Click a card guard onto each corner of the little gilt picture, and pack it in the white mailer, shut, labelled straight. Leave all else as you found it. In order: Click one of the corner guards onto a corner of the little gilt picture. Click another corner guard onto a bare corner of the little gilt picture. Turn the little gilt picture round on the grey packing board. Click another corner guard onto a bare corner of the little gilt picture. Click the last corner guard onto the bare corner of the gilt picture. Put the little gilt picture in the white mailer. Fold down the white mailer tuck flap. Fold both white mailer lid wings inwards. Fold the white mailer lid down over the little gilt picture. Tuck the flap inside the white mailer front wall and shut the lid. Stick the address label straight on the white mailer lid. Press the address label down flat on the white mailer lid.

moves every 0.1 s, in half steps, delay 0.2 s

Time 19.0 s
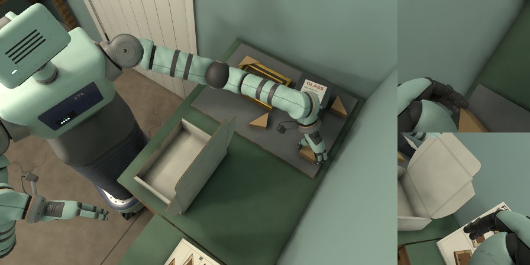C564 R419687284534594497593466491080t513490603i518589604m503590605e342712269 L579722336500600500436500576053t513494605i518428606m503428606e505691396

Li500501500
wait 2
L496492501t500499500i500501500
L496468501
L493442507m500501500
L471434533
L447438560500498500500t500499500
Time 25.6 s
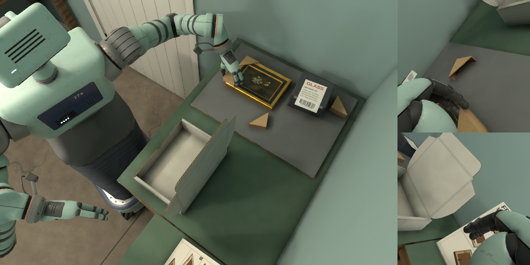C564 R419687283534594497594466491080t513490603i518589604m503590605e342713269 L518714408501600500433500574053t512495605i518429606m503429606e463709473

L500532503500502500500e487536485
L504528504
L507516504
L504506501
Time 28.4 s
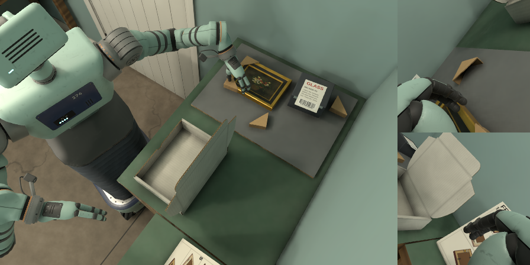C564 R418687283535594497593465491080t513490603i518589604m503590605e342713269 L524719404508599491434512574067t509500604i518421606m503420605e462721465

Lt506502501
hold
L501518504t507501501
L503508506490500496500
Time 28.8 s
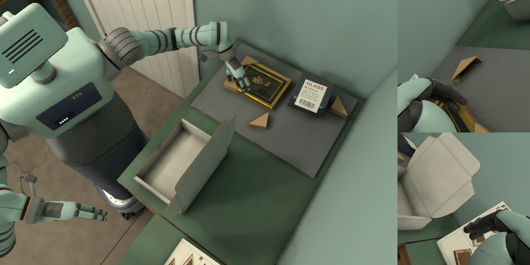C564 R418687283534594497593465491080t513490603i518589604m503590605e342713269 L524719404508599492434511574068t510501604i518421606m503420605e462720465

L504498507487500493500t508501500
L502490507
L496486499
L483490472t499500500e504510487
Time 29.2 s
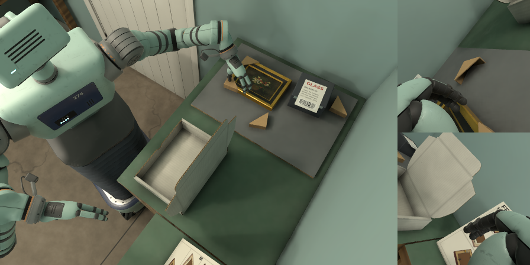C564 R419687284534594497594466491080t513490603i518589604m503590605e342713269 L525718405509599488434515574069t516502605i518421606m503420605e461721465

L472498451t496499500e508512483
L480508464e501514484
L490516487t497499500
L497516500
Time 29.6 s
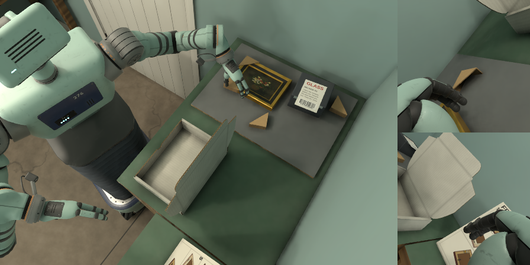C564 R419687283534594497593466491080t513490603i518589604m503590605e342712269 L521719397511599487434516574068t514501604i518421606m503420605e462723462

L501510504t499500500
L503502508
L506498511
L506498511
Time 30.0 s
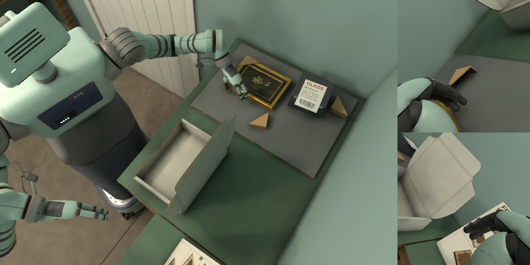C564 R419687284534594497593466491080t513490603i518589604m503590605e342712269 L522721398510599487434517574068t513501604i518421606m503420605e460725461

L504496510
L500492506
L499486501
L497480500
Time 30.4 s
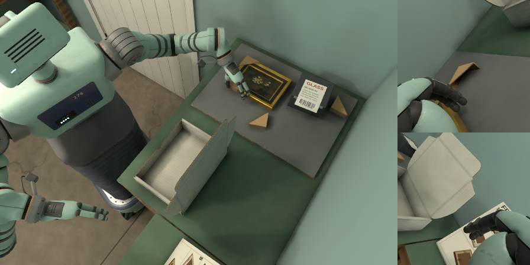C564 R419687284534594497593466491080t513490603i518589604m503590605e342713269 L523721400510599487434517574068t514501604i518421606m503420605e460725462

L499478504
L505482521
L510490535e496500504
L509504525
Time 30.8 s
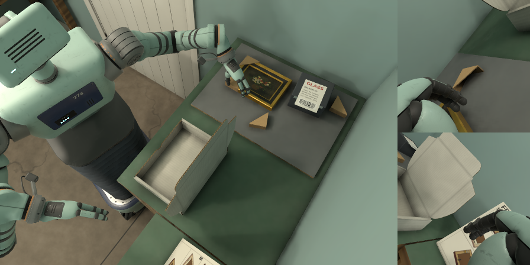C564 R419687283534594497593466491080t513490603i518589604m503590605e342713269 L524717402510599487434517574068t514501604i518421606m503420605e461722464

L502516507
L499518501
L499522501
L501526501
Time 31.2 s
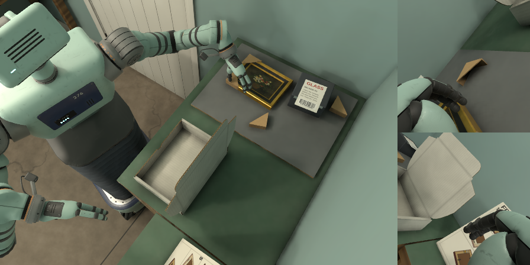C564 R418687283534594497593465491080t513490603i518589604m503590605e342713269 L524718405510599487434516574067t513500604i518421606m503420605e460723464

L503528503
hold
Lt502502501
Lt503503501
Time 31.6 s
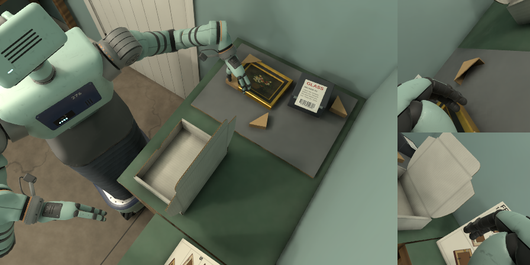C564 R418687283535594497593465491080t513490603i518589604m503590605e342713269 L524719404509599490434514574066t511499604i518421606m503420605e461722464

hold
L504522504t503506500i500497500m500498500
L506500506493498496500t504508499i500496500m500497500
L513478513493492496500t504509499
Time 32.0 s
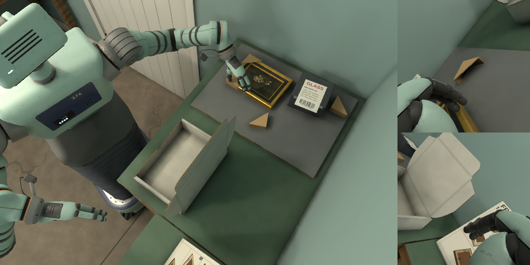C564 R418687283534594497593465491080t513490603i518589604m503590605e342713269 L524719404508599490434513574067t511500605i518420606m503420605e462721464

L537474528497472500500t502508499e517488500
L562484543503452506500t499500500e531478497
L574492547504442510500t498497500e537470497
L580496550506440511500e542462496
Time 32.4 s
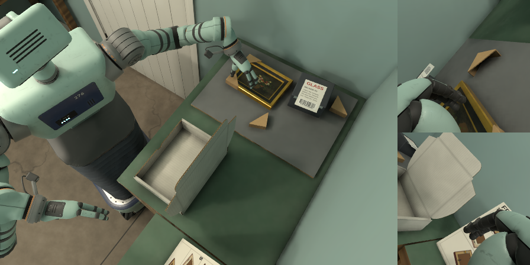C564 R419687284534594497593466491080t513490603i518589604m503590605e342712268 L533716410507599492420511559079t515508604i518417606m503417605e465717465

L581498551506440511500t499498500e545458494
L577498550504442513500e547458489
L561496540503452508500e541464487
L544496529503464506500e531474488
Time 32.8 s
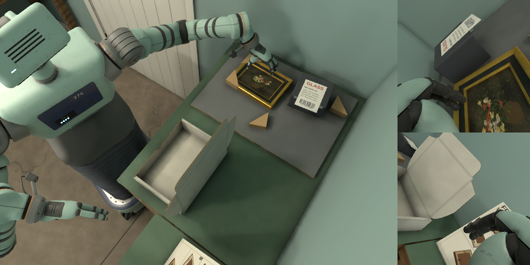C564 R419687284534594497593466491080t513490603i518589604m503590605e342712269 L551716421499600496402500519075t513505604i518417606m503417605e475708464

L523494517503480503500
hold
hold
hold
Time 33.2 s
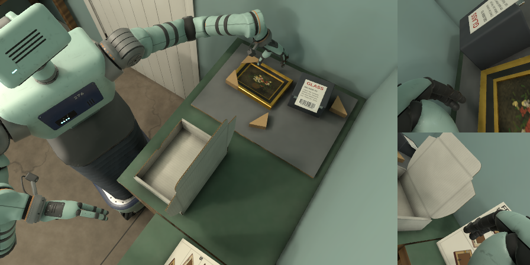C564 R419687284534594497593466491080t513490603i518589604m503590605e342712269 L557716426496600497400496502075t513504604i518417606m503417605e479704463

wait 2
L499498499
hold
L499496499
hold
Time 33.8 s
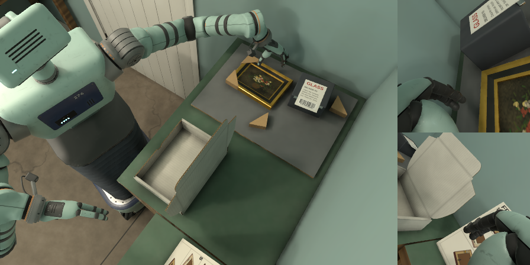C564 R419687284534594497593466491080t513490603i518589604m503590605e342712269 L557716425496600498400496502075t513504604i518417606m503417605e479705463

hold
hold
L493510499501500501500
L490524496503500503500
L493528499504500501500
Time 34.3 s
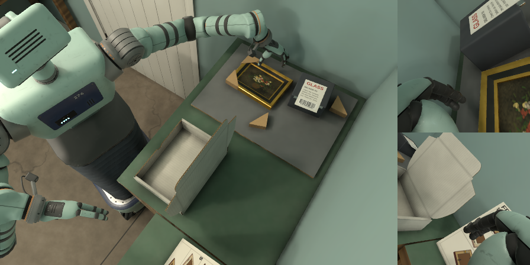C564 R419687284534594497593466491080t513490603i518589604m503590605e342712269 L557717425496600498400496502075t513504604i518417606m503417605e479705463

L496526501503502500500
L497518500500508500500
L497508500500514500500
L497500500500518500500
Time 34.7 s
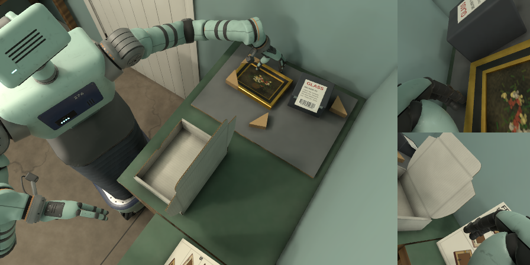C564 R419687284534594497594466491080t513490603i518589604m503590605e342712269 L556723425495600500400495505075t513504604i518417606m503417605e477708462

L496498499500520500500
L491498489500528500500
L485496478500538500500
L483496472499544499500t499500500
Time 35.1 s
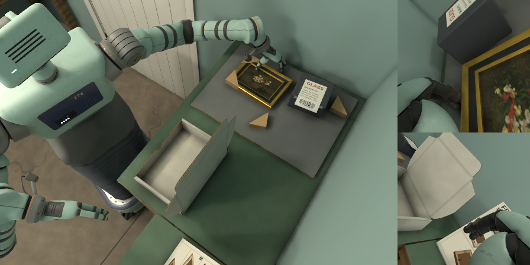C564 R419687284534594497593466491080t513490603i518589604m503590605e342712269 L556724424495600501402495521075t513505604i517416605m503417605e477709462

L481496468499546499500i501502500e503512489
L477496466500546500500e505510486
L477496466500546500500t497499500
L474496466500546500500i502502500
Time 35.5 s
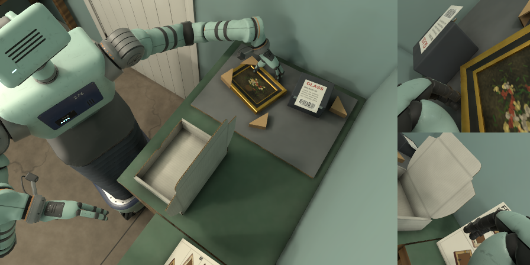C564 R419687284534594497593466491080t513490603i518589604m503590605e342713269 L552724417496600503415495553076t514505604i517416605m503417605e477710461

L473498465500548500500t496499500
L470498465500548500500
L468496464499546501500t496498500
L468496464497546500500i502501501e511504486
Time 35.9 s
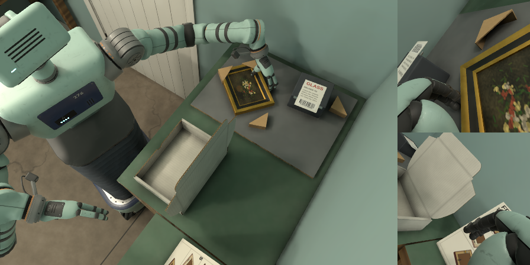C564 R419687284534594497593466491080t513490603i518589604m503590605e342713269 L546724409497600505439495579076t514506604i517417605m503417605e478710460

L467496465499546499500e512506484
L463496467500546500500e513498487
L461496465500548500500e513494490
L458496465499548501500t498497501e513494490
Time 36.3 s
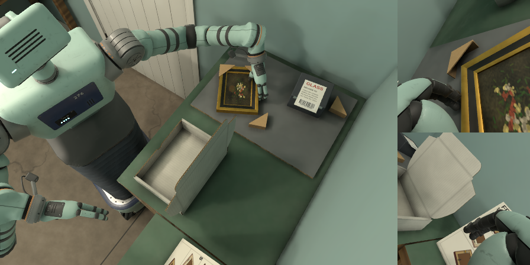C564 R419687284534594497594466491080t513490603i518589604m503590605e342713269 L539724401499600505470495595076t512506604i518416605m503417605e481710457

L457498470499546501500i501502501e513496490
L460496472500542500500e511496489
L464496477500532500500
L479494488499502501500t499496500i501502500
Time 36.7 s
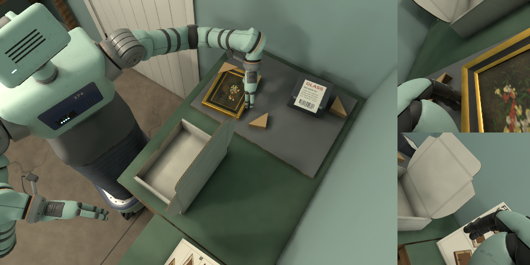C564 R419687284534594497594466491080t513490603i518589604m503590605e342712269 L531724394501600505505495600076t512506604i518417606m503417605e483709456

L494488500499476501500t500496501i500501500m500501500
L499476504500478500500t501493501i499503500m500503500
L499464501t502502499i499498499m501500500
L499458501m500499500
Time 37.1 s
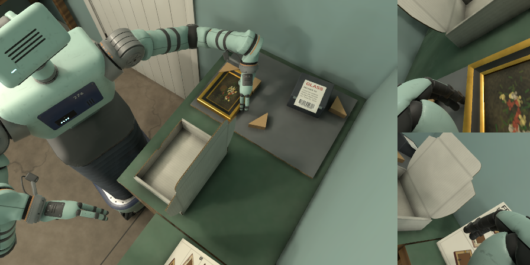C564 R419687284534594497593466491080t513490603i518589604m503590605e342713269 L529721393500600505498495600070t511501605i518419606m503418605e482708457

L499456501t501505499m500498500
L497472500i500499500
L497488500
hold
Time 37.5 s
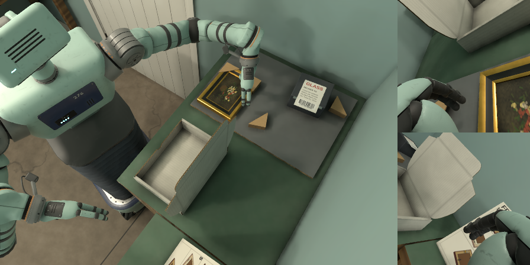C564 R419687284534594497593466491080t513490603i518589604m503590605e342713269 L529714393500600505498495600075t513504604i518417605m503417605e484702459

hold
hold
hold
L496496501
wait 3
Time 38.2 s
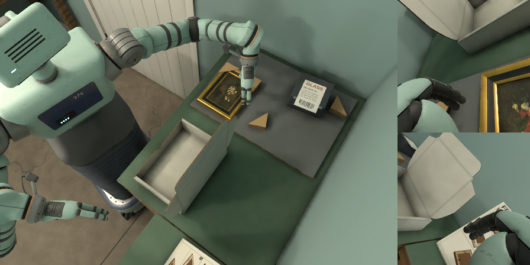C564 R419687284534594497593466491080t513490603i518589604m503590605e342713269 L529714393500600505498495600075t513505604i518417605m503417605e484702459

L518498476497512500500t500499500e526502467
L542498446497526500500e550498434
L558500426496536499500
L564500417494540500500
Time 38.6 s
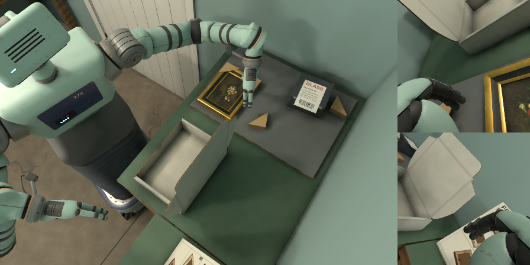C564 R419687284534594497593466491080t513490603i518589604m503590605e342713269 L533714387500600504507496600074t513504604i518417605m503417605e490701452

L554498427494534500500
L540496444496526499500
L521496470497514497500
hold
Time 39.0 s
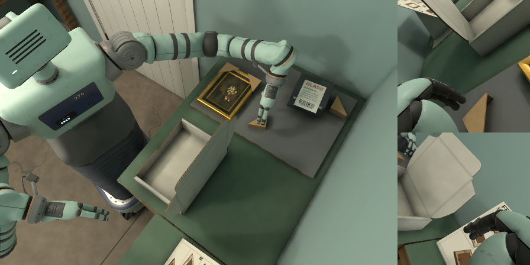C564 R419687283534594497594466491080t513490603i518589604m503590605e342712269 L546715371499600501533500595074t513504604i518417605m503417605e501696432

hold
hold
L497512500t500497500i500503500m500503500
L499528499t500491500i500508500m500508500
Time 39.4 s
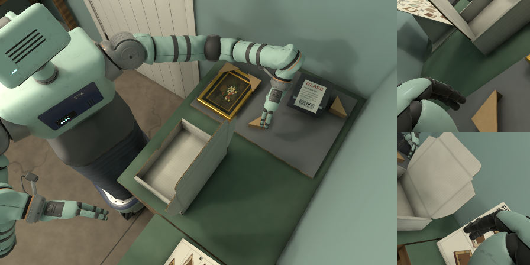C564 R419687284534594497593466491080t513490603i518589604m503590605e342712269 L547715370500600500534500594074t513504604i518417605m503417605e502696430

L497530500t500494500i500506500m500504500e494526489
L497524500i500501500m500501500
L497514500t500499500i500501500m500502500
L496506501t500496500i500505500m500505500
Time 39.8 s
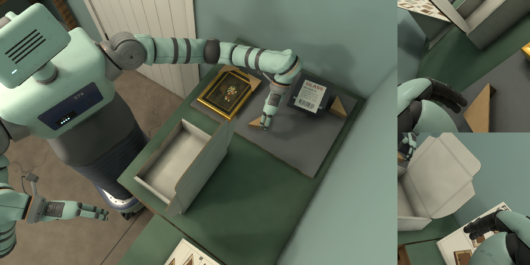C564 R419687284534594497594466491080t513490603i518589604m503590605e342712269 L547722370500600500534500594062t513497605i518423605m503422605e501701429

L496502501i500504500
L497498500i500504500m500505500
Li500501500m500499500
hold
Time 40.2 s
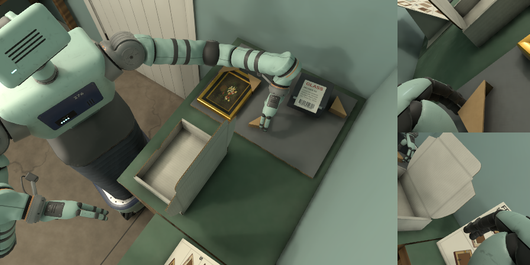C564 R419687284534594497593466491080t513490603i518589604m503590605e342712269 L547723370500600500534500594057t513495604i518426605m503426605e500702429

hold
Lt500497500i500502500m500501500
hold
L497492500
L497466500t500497500
L492436503500504500500
L461424509500516500500i500503500
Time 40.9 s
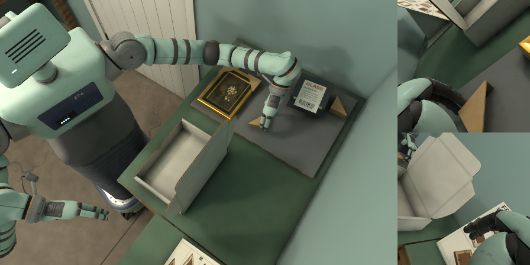C564 R419687284534594497594466491080t513490603i518589604m503590605e342712269 L547720370500600500534500594056t513494604i518426605m503426605e501700429

L427428515500530500500
L401460524500540500500
L392498526499544501500e480508547
L414528520500536503500e479530530
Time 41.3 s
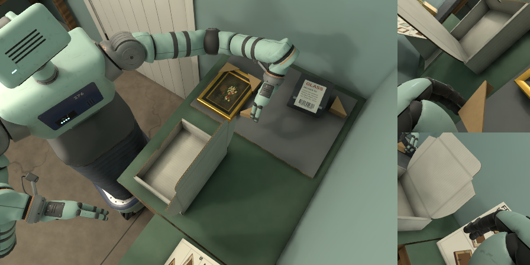C564 R419687284534594497593466491080t513490603i518589604m503590605e342712269 L533707373501600500552499585055t513494604i518426605m503426605e500692438

L445540514500524503500
L472528506500512503500
hold
hold
